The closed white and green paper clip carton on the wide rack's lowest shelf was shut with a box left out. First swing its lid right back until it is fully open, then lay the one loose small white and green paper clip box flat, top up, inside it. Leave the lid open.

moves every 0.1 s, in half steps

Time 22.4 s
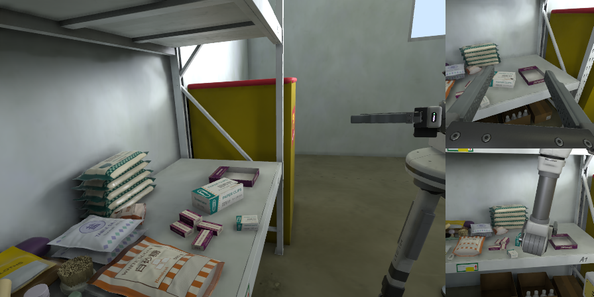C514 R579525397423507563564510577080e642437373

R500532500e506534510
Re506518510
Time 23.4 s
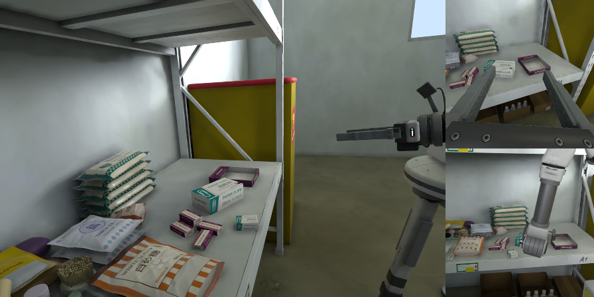C514 R572536402424519562565509576076e639442377

R419568550477500466500
R416562549477500466500
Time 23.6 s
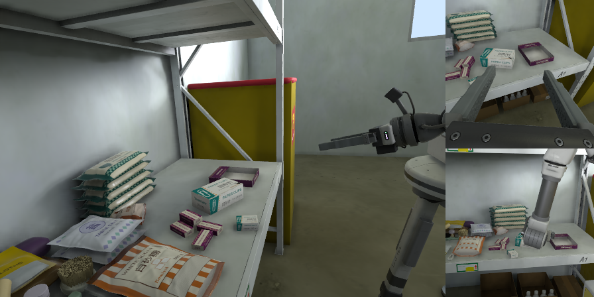C514 R564543407427533561566507575076e634441383

R412560546477498466500
R411556544477498466500
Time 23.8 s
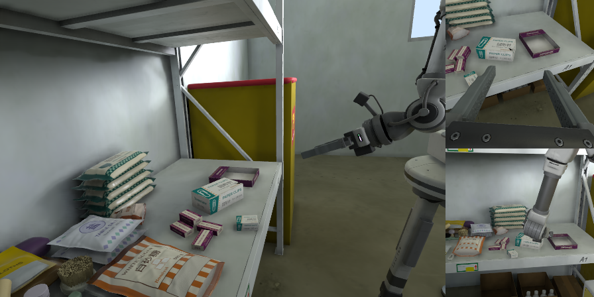C514 R555548412432545557566506575076e630441388

R409554542479498467500
R407552541477500466500
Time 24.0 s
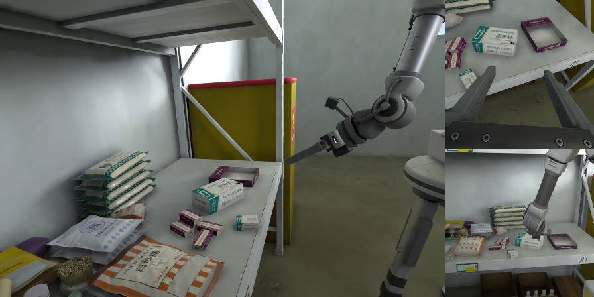C514 R546554416438557554567503574076e625442394

R408548537477500466500
R408546537476498468500
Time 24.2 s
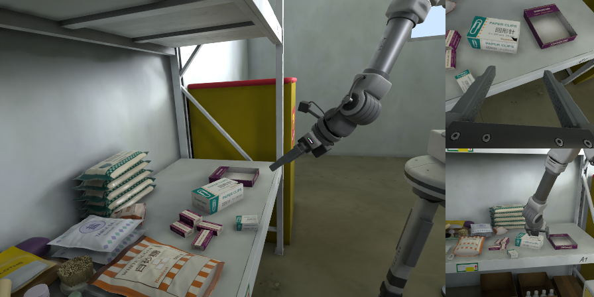C514 R537558420445568549568501574076e620444399

R406544535476498468500
R406544537477498466500
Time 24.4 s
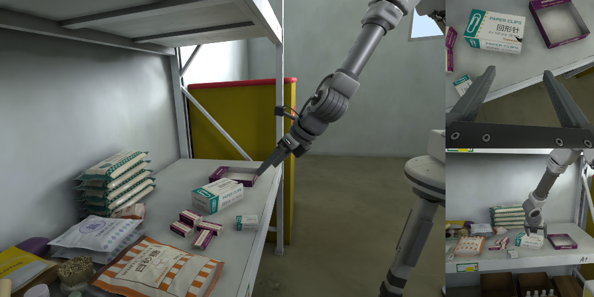C514 R527563424453577543567500574076e614448405

R404542534477500466500
R407540533479498467500
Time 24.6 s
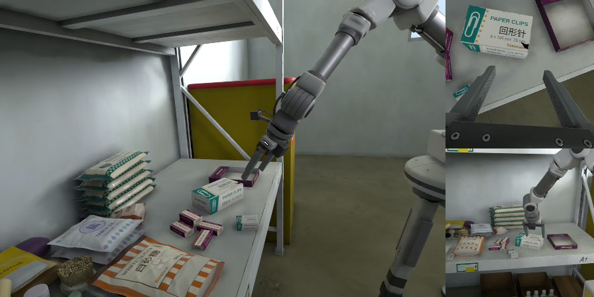C514 R518567427462585537568498574076e607455416

R412536530478498469500
R442524520484498480500
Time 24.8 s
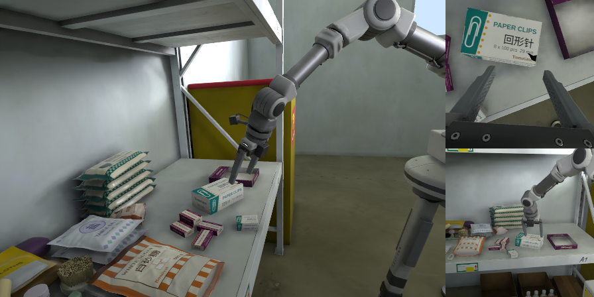C514 R509570430471591531567496574076e599465425

hold
hold
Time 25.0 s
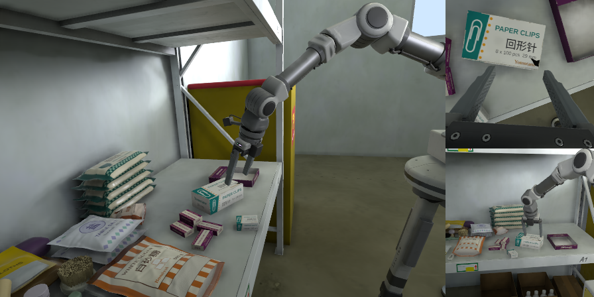C514 R508571431472592529567496574076e597469428

hold
hold
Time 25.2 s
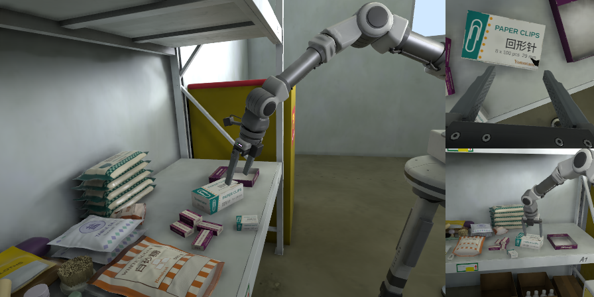C514 R508571431472591529567496575076e598469428

R502508500492498490500
R504514501481498482500
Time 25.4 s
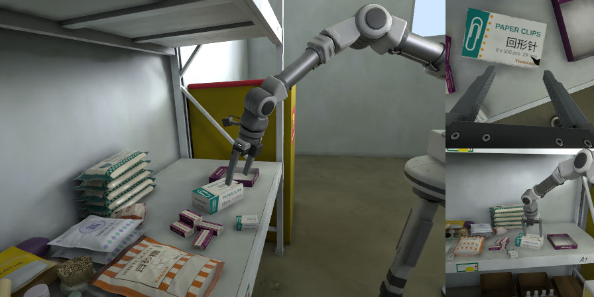C514 R508571431476593526566496575076e597469429

R506520501475496476500
R505518497475496476500
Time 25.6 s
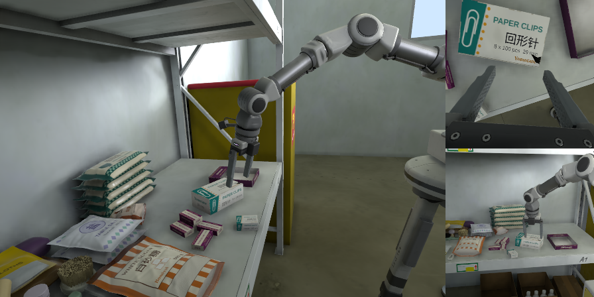C514 R509573430483597518565498576076e596474434

R502528500475498474500
R497536503476500476500
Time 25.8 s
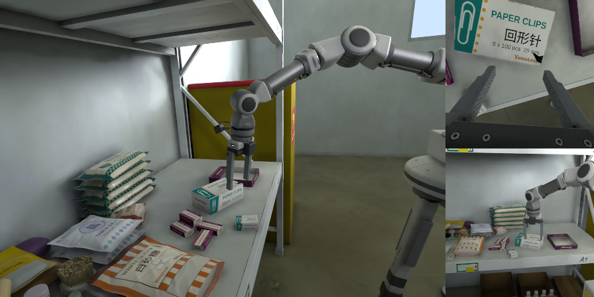C514 R509576431492599509564498577076e594480437

R494534507483500484500
R494520507
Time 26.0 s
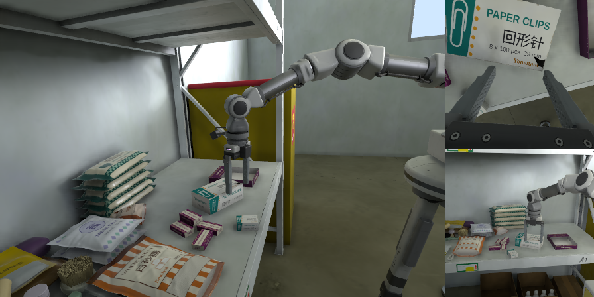C514 R509579431496600504564499577076e592488439

R494508507
R492504507
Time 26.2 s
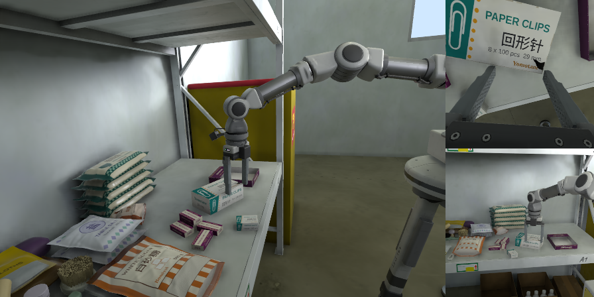C514 R508580432496600504564499577076e591490439

hold
hold
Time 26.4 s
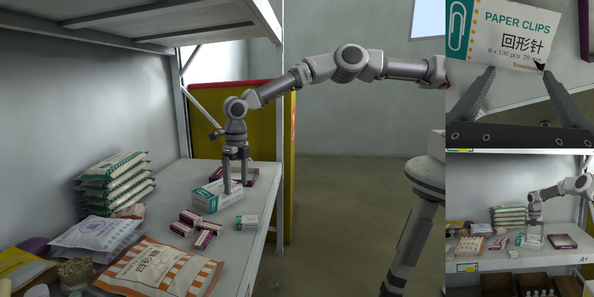C514 R508580432496600504564499577076e591491439

hold
R500492502
R500488502
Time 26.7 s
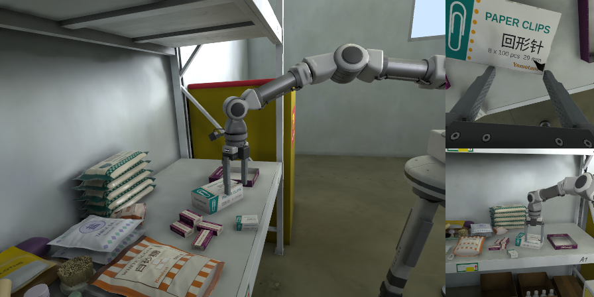C514 R508580432496600504564499577076e591491439

R498488500
R497496497
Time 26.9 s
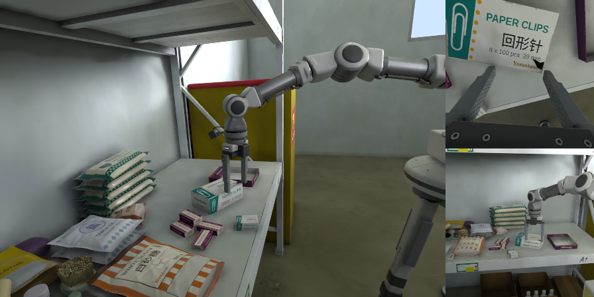C514 R507578433496600504564499577076e591490439

R497504497
R498512500
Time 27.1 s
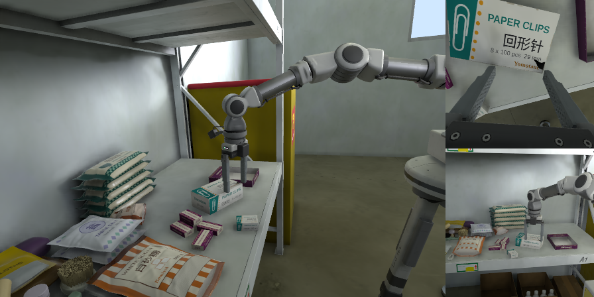C514 R507578432496600504564499577076e591491438

R500516498
R502522498
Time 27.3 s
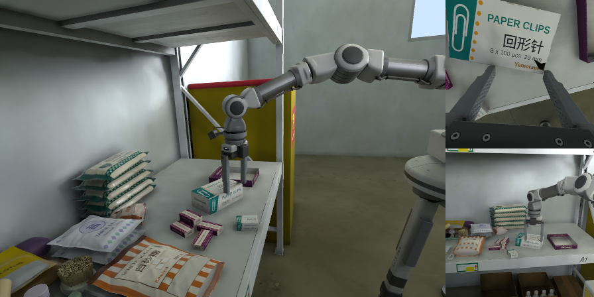C514 R507579432496600504564499577076e591491438

R503524497
R503528497500500498494
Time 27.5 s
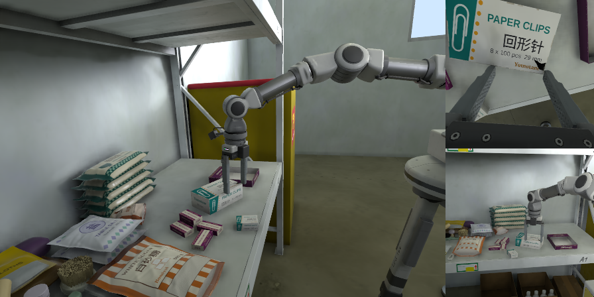C514 R507579432495600504564500577076e591491438

R503530495
R504532493
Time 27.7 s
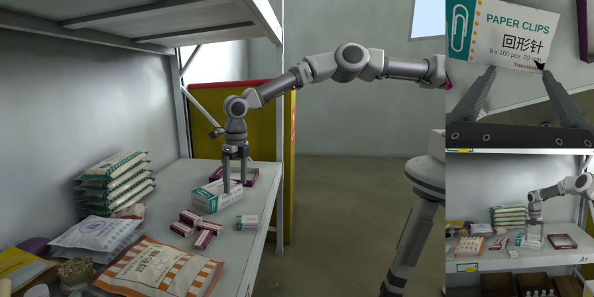C514 R507579432495600504564500577074e591491438

R502532492
R502532492498498498494
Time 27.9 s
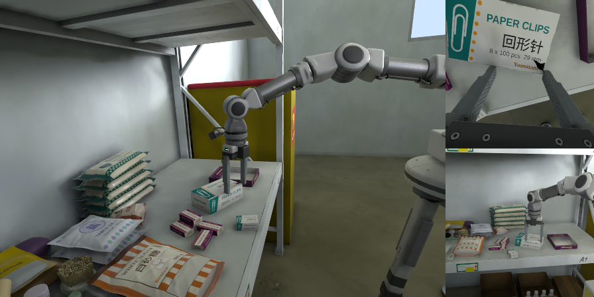C514 R507579432495600505564499576074e591491438

hold
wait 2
R504530493499498496504
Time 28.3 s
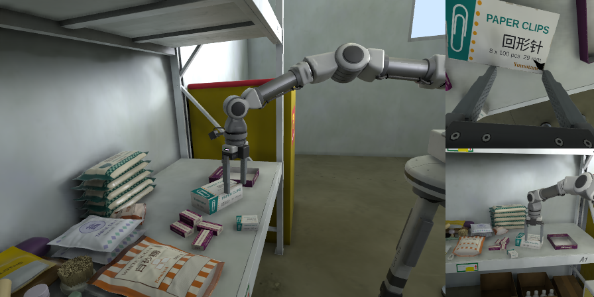C514 R507579432495600505564499577073e591491438

R504530493501498494500
R504528493504500493500
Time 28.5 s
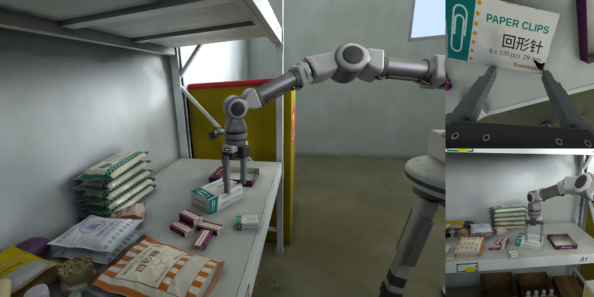C514 R507579432495600505564499577072e591491438

R504528493506500491500
R504526493509500488500
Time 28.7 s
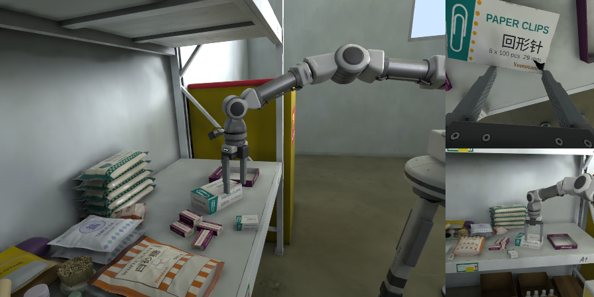C514 R507579432496600506564498576072e591492437

R503524495512498484500
R503524495512498482500
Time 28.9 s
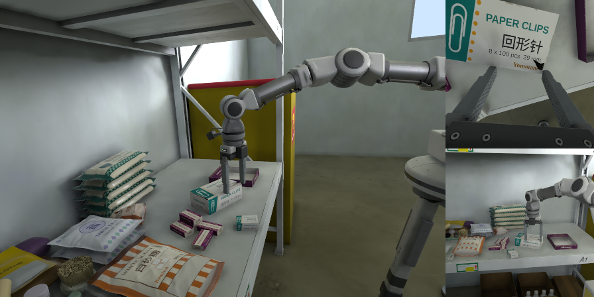C514 R506579432499600508564494576072e589495434

R505524495512500484500
R508526493511500488500
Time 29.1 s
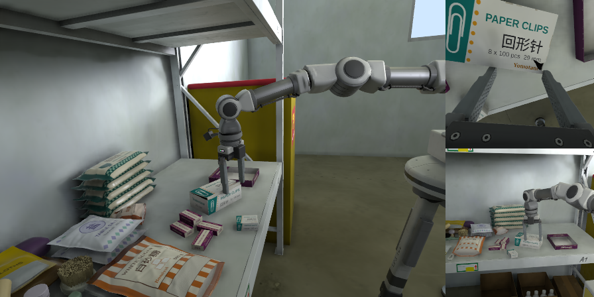C514 R506578432503599511564490576073e588502430

hold
hold
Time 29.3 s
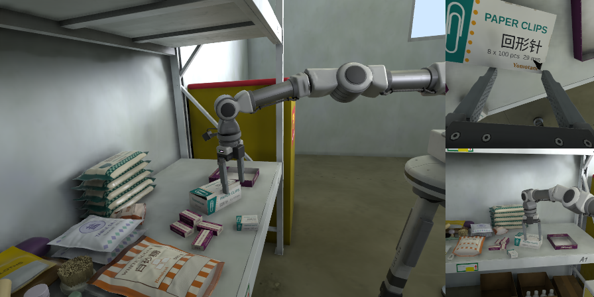C514 R506578432504599513564488576071e588504428

R511528496503500495504
hold
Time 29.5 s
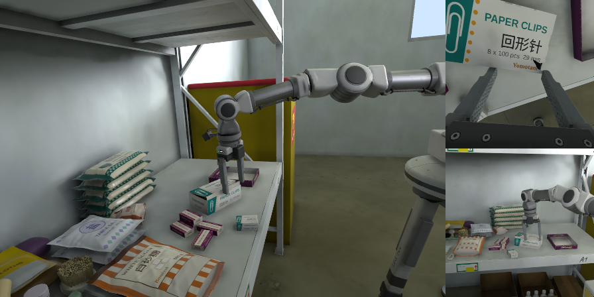C514 R506578432503599513564488576071e588504428

R511528496
hold
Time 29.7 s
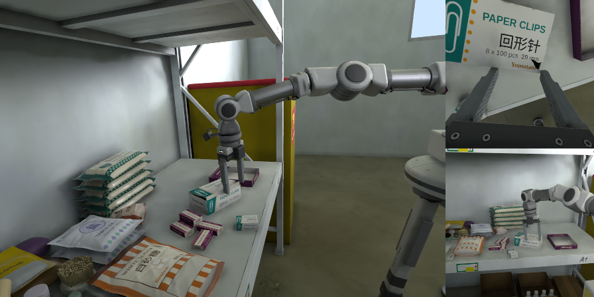C514 R506578432504599513564487576066e588503428

hold
R510528494501498494510
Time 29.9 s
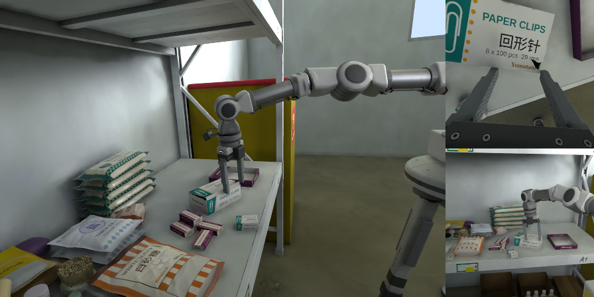C514 R506578432504599513564487576066e588503428

R510528494501498494505
hold
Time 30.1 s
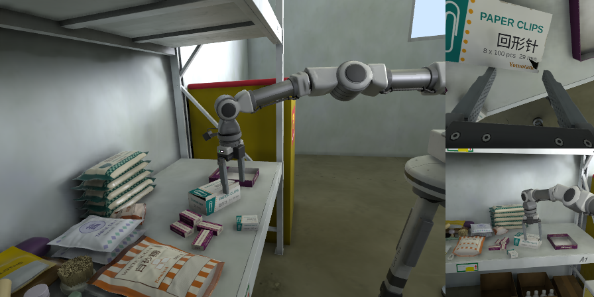C514 R506578432503599513564488576070e588503428

hold
R511518496
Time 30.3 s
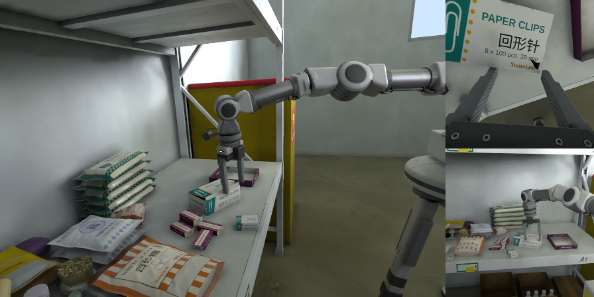C514 R506578432503599513564488576070e588503428

R511502498
R509494498502500498500
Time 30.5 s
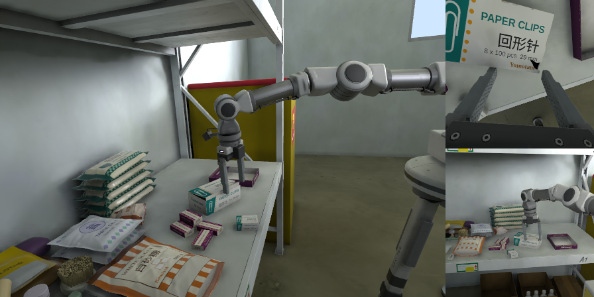C514 R506578432504599513564487576071e588503428

R509496498507502508500
R509498496509504516500
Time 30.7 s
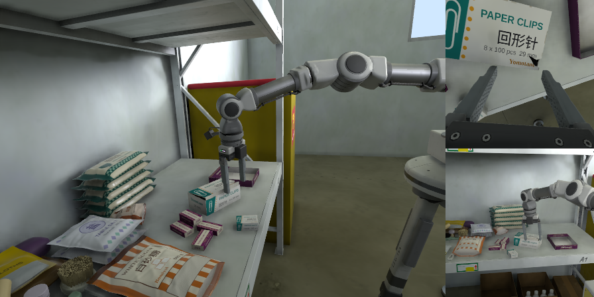C514 R507578432501599516565488575071e589497430

R510504492508504520491
R500504490509506526500
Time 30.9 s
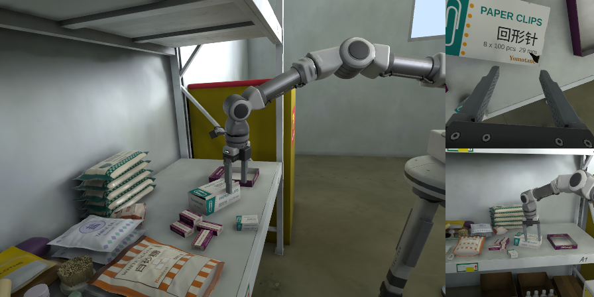C514 R508578431494598519567490574062e591488432

R490506490512508531496
R484506490513508534500
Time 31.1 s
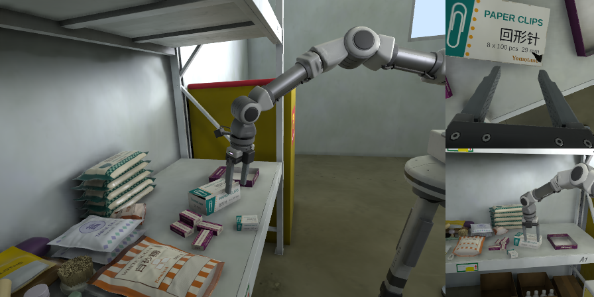C514 R507579430483596523570495571060e592482431

R486506497510506529500
R492502498506502518500
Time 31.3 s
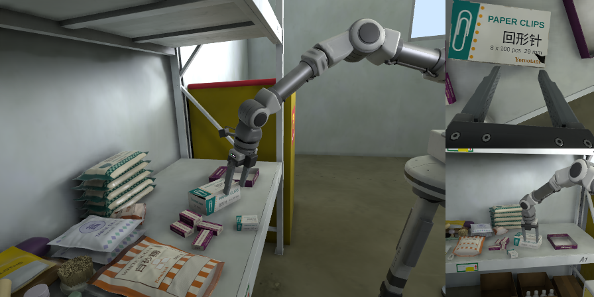C514 R505579429475593527571499570060e594478428

hold
hold
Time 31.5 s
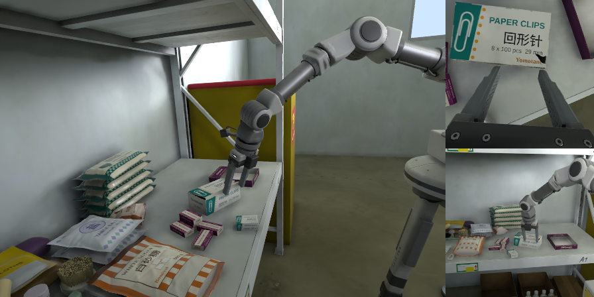C514 R505579429474593527571500570060e594476427

hold
R496502501
R491504502498500500500
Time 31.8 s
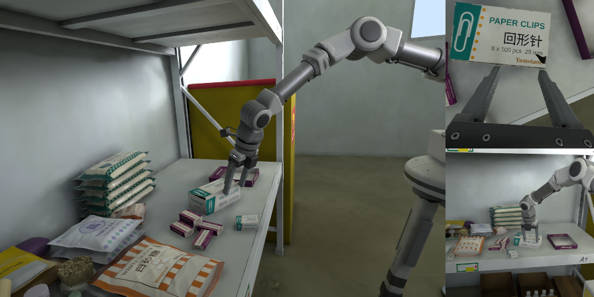C514 R505579429474593527571500570060e594477427

R491502504
R493500505
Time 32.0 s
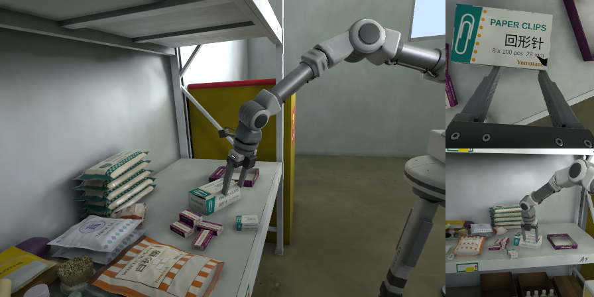C514 R504579430474593526571500570060e593478428

R495496503502500502500
R494496501503502505500
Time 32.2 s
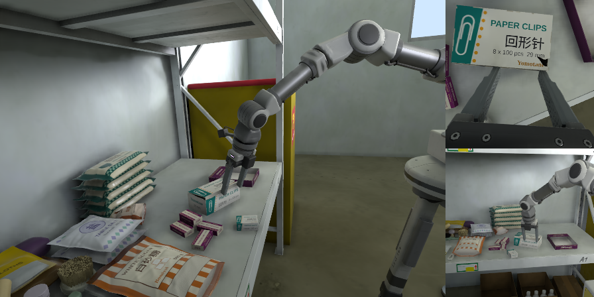C514 R504579430474593527571500570060e593478428

R490494500507500508500
R486496497510500508500
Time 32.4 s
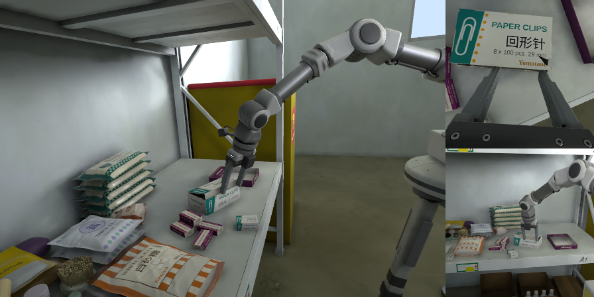C514 R503579430472592528572501570060e593478427

R485496495512500511500
R483496492513500513500
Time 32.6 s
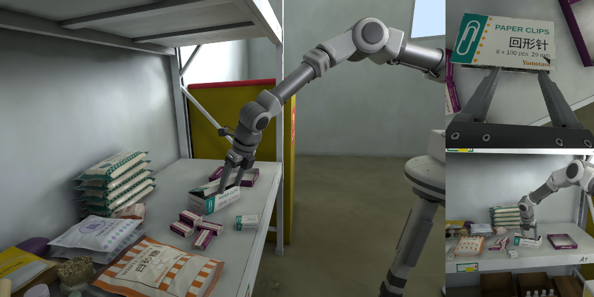C514 R501578429468589532571500570060e593478424

R482492496517500516500
R480486496517500516500
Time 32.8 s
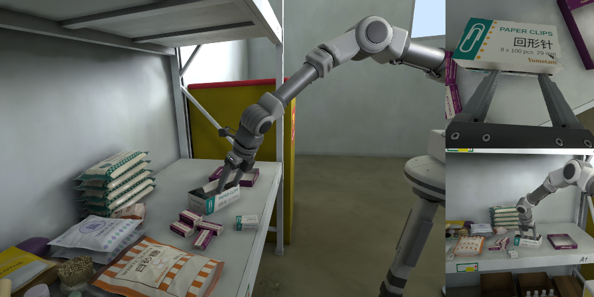C514 R500577429464586536571500570060e594477420

R481478504512500511500
R478468516507500506500
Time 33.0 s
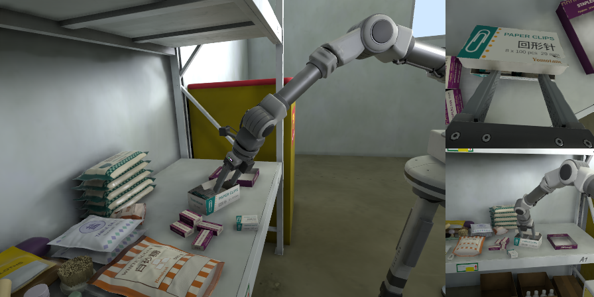C514 R498576429460582540571500570060e594477417

R471458530507500508500
R461454539512500513500
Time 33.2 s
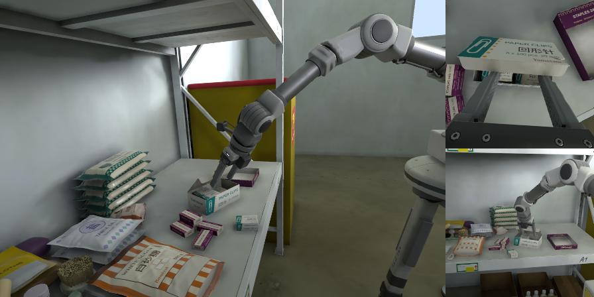C514 R495572431459581542571500570060e594477417

R450458552515500516500
R442468559517500516500
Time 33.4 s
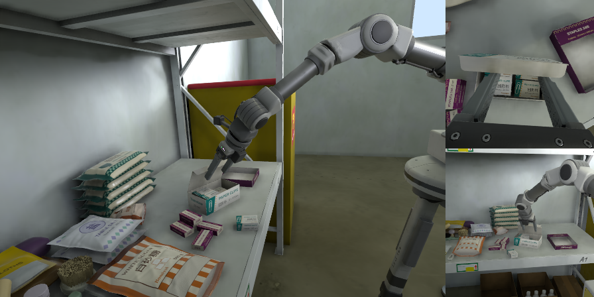C514 R490567436455576546571500570060e594478417

R436490568517500516500
R434512566517500518500
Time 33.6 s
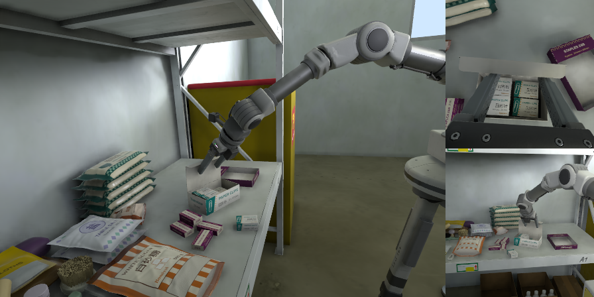C514 R484565443451571550571500570060e592482418

R442530559517500518500
R453540545515500516500
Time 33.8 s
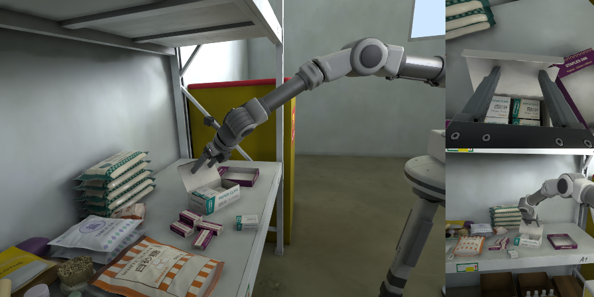C514 R478568449447565554572500570060e590491418

R469546530510500510500
R481552520505500505500
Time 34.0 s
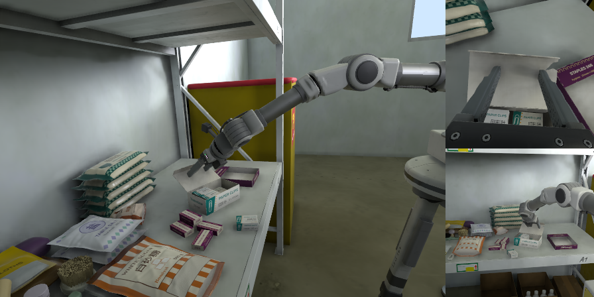C514 R475572452445561557572500570060e588499418

R489540512
R495528505
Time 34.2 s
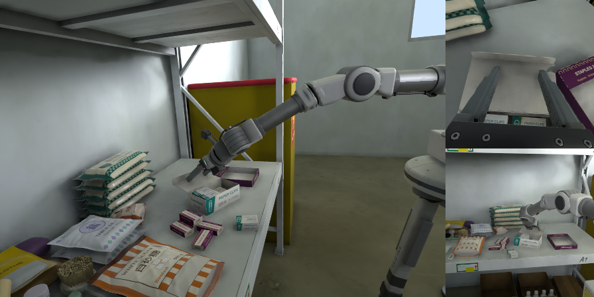C514 R474577454445561557572500570060e588505419

R498512500
R500506498
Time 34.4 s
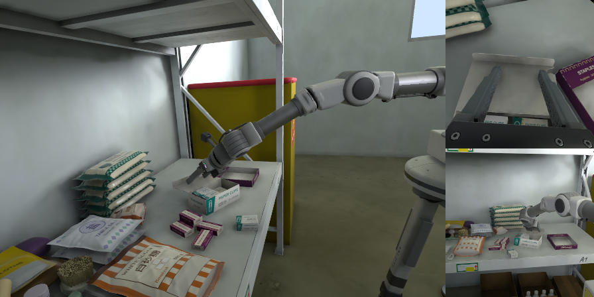C514 R473578454444560557572500570060e588507419

hold
R502504498
